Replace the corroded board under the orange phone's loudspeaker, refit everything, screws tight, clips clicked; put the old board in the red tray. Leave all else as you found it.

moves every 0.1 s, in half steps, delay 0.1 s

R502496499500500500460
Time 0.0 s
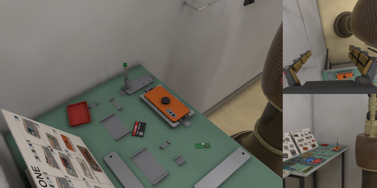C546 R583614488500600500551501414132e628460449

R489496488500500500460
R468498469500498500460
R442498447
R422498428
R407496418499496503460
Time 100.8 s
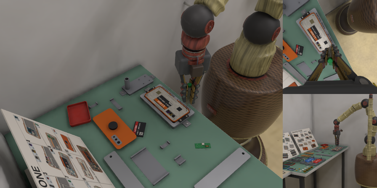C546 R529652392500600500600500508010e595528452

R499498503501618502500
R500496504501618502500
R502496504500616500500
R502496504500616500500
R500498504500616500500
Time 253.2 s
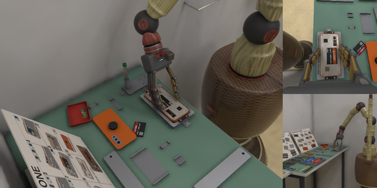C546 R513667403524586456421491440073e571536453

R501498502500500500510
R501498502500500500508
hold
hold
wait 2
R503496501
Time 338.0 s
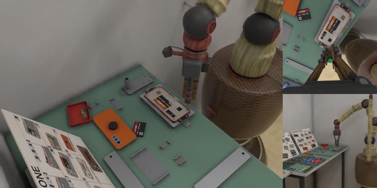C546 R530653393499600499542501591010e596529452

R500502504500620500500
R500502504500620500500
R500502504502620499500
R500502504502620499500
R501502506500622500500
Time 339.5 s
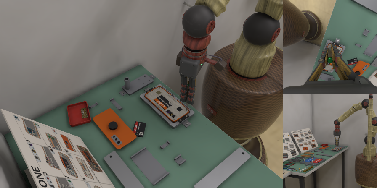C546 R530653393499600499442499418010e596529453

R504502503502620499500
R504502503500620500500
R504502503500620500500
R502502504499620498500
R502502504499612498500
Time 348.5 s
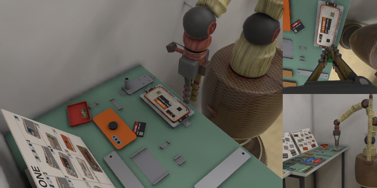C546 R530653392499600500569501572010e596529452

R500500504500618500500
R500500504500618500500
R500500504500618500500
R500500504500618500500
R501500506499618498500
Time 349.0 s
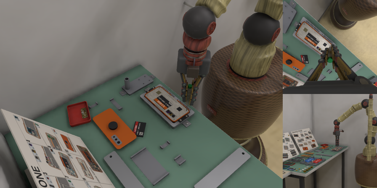C546 R530653393499600500596501473010e596529452

R501500506500618500500
R503500505500618500500
R503500505500618500500
R503500505500620500500
R503500505502620499500
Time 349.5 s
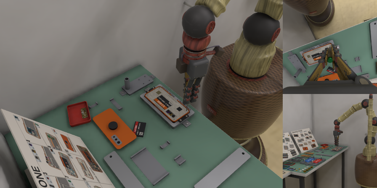C546 R530653393500600499522499402010e596529452

R503500505502618499500
R503500505500618500500
R505500504500618500500
R504500503500618500500
R504500503502618499500
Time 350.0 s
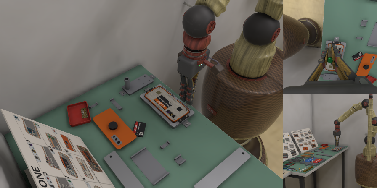C546 R530653393499600499424499435010e597529453

R504500503502618499500
R502500504500618500500
R502500504500618500500
R502500504500610500500
R502500504500570500500
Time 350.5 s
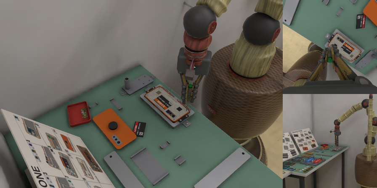C546 R530653393499600499407499536010e597529453

R502500504500528500500
hold
hold
hold
hold
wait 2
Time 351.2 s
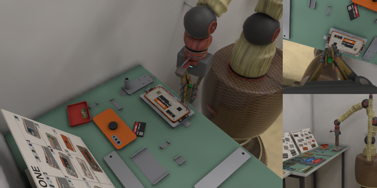C546 R530653393499600499416499555010e597529453

R502494504
R502486504502492499500
R499486503500452500500
R499492503500408500500
R500498504500388500500
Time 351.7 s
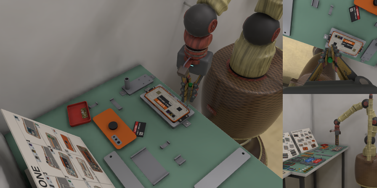C546 R530652393499600500409499542010e597528453

R500498504500384500500
R500496504499384498500
R500496504499384498500
R499496503500384500500
R499498503500384500500
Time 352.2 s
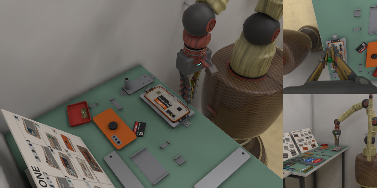C546 R530652393500600499419499441010e597528453

R501498502500384500500
R499496503500384500500
R498496501500382500500
R498496501500382500500
R501498502500384500500
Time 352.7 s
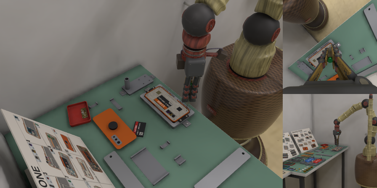C546 R530652393500600500514500401010e596529453

R501498502500384500500
R501496502500384500500
R500496500500384500500
R500496500499384498500
R501498502499384498500
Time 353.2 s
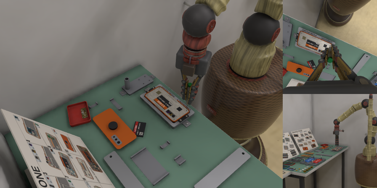C546 R530652393500600500594501466010e596529452

R501498502498382501500
R502498504498382501500
R504496503500384500500
R503496501500392500500
R501504502500432500500
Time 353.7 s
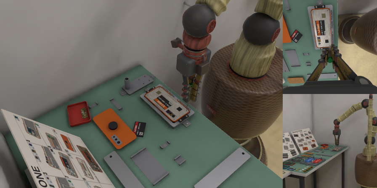C546 R530652393500600500574500567010e596529452

R502510504500482500500
R500508504498544501500
R500502504498592501500
R500502504500614500500
R500502504500618500500
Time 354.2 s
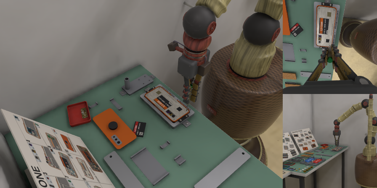C546 R530653393499600499576501565010e596529452

R500502504500618500500
R500502504500618500500
R500502504500618500500
R501502506500618500500
R501502506500620500500
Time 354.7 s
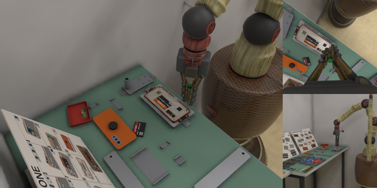C546 R530653393500600500593500463010e596529452

R501502506502620499500
R503502505502618499500
R503500505500618500500
R503500505500618500500
R503500505500618500500
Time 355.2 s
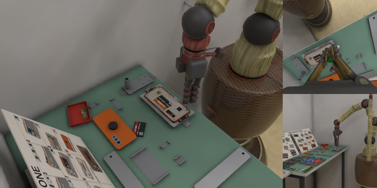C546 R530653393500600499511499401010e596529452

R503500505502618499500
R504500503502618499500
R504500503500618500500
R505500504500618500500
R504500503500618500500
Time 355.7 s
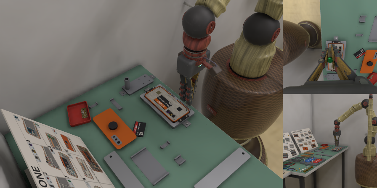C546 R530653393499600499417499444010e596529453

R504500503502618499500
R502500504502618499500
R502500504499610498500
R502500504500570500500
R502500504500528500500
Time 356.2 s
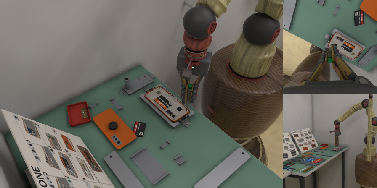C546 R530653393499600499410500545010e597529453

hold
hold
hold
hold
R502494504
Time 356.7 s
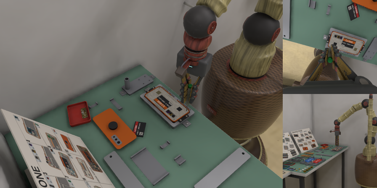C546 R530653393499600499416500555010e597529453

R502486504500492500500
R501486502500452500500
R499492503500408500500
R500498504500388500500
R500498504500384500500
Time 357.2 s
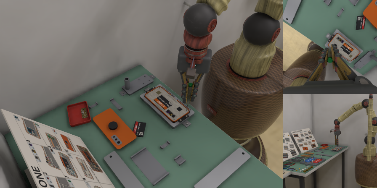C546 R530652393499600499401499513010e597528453

R500496504500384500500
R500496504500384500500
R499496503500384500500
R499496503500384500500
R499496503500384500500
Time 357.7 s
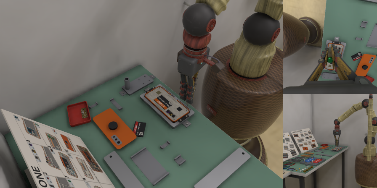C546 R530652393500600499442499419010e597528453

R499498503500384500500
R501498502500384500500
R500498500500382500500
R498496501500382500500
R499496503500384500500
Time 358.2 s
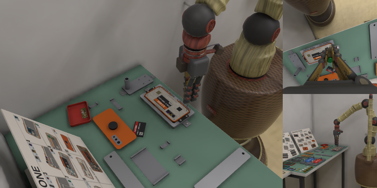C546 R530652393500600500545500411010e596528453

R501496502500384500500
R501498502500384500500
R500498500500384500500
R501498502500384500500
R501496502500382500500
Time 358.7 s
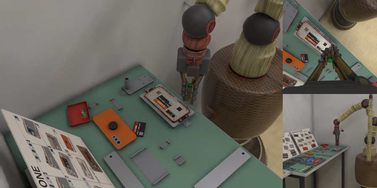C546 R529652393500600500600500497010e596529452

R503496501500382500500
R503496501500384500500
R502498504500392500500
R502504504497432499500
R502510504497482499500
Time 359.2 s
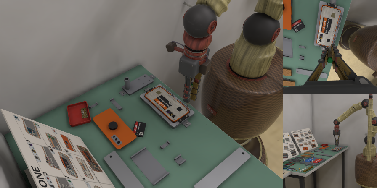C546 R530652392499600500554500584010e596528452

R500508504500544500500
R500502504500592500500
R500500504500614500500
R500500504500618500500
R500500504502618499500
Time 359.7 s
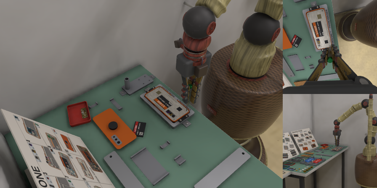C546 R530654393499600499593501537010e596529452

R500500504502618499500
R501500506500618500500
R503500505500618500500
R503500505500618500500
R503500505500618500500
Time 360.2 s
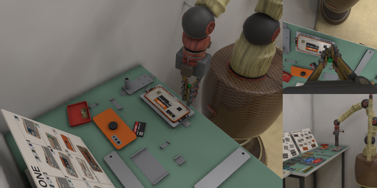C546 R530654393500600499576500436010e596529452

R503500505500618500500
R503500505500618500500
R503500505502618499500
R503500505501620497500
R503500505500620500500
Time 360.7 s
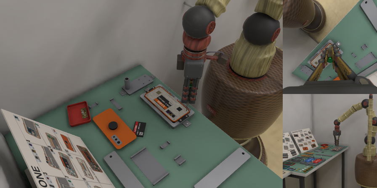C546 R530654393500600499479499402010e596529452

R505500504500618500500
R504500503502618499500
R502500504502618499500
R504500503502618499500
R504500503500618500500
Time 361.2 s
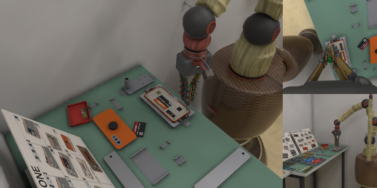C546 R530654393499600499404499473010e596529453

R504500503500618500500
R502500504500610500500
R502500504500570500500
hold
R502500504502506499500
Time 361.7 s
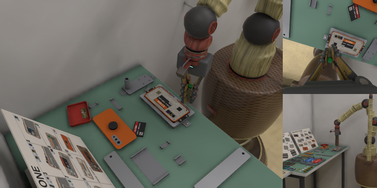C546 R530654393498600499416499554010e597529453

hold
hold
R502494504
R502488504499492498500
R499486503499456498500
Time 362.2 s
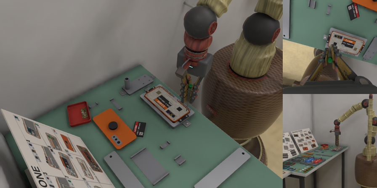C546 R530653393499600500416499554010e597529453

R500492504500416500500
R500496504500398500500
R502498504500394500500
R499496503500392500500
R499496503500392500500
